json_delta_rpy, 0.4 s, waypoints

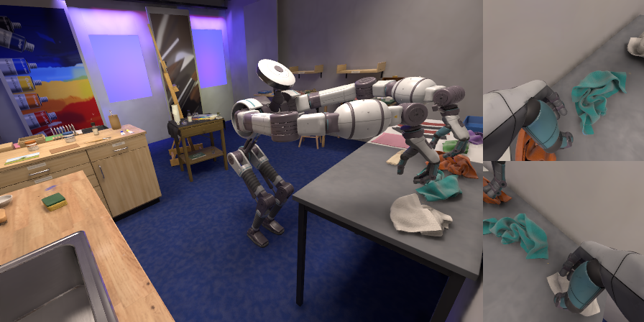R 922 -67 939, -29 -4 -95, 94 18 -30, 39, tips 21 28 153, 30 88 155, 6 88 154. L 952 273 942, -35 3 -94, -93 8 35, 40, tips 21 -28 153, 30 -88 154, 6 -88 154. Base. Camera 1107 -1068 1407, -72 57 -41, 65 76 -8

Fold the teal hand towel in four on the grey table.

{"right": {"position": {"x": -9.5, "y": -9.5, "z": 2.0}, "rotation": {"roll": 1.1, "pitch": 0.0, "yaw": 1.6}, "grip": 0.34, "thumb": {"thumb_x": 0.1, "thumb_y": -0.4, "thumb_z": 0.1}, "index": {"index_x": 0.0, "index_y": -0.8, "index_z": 0.0}, "middle": {"middle_x": -0.1, "middle_y": 0.5, "middle_z": 0.1}}, "left": {"position": {"x": -3.6, "y": -20.9, "z": -0.1}, "rotation": {"roll": -2.2, "pitch": -1.9, "yaw": 5.3}, "grip": 0.27, "thumb": {"thumb_x": 0.0, "thumb_y": -4.7, "thumb_z": 0.0}, "index": {"index_x": 0.0, "index_y": 2.8, "index_z": 0.0}, "middle": {"middle_x": 0.0, "middle_y": 3.0, "middle_z": 0.0}}}
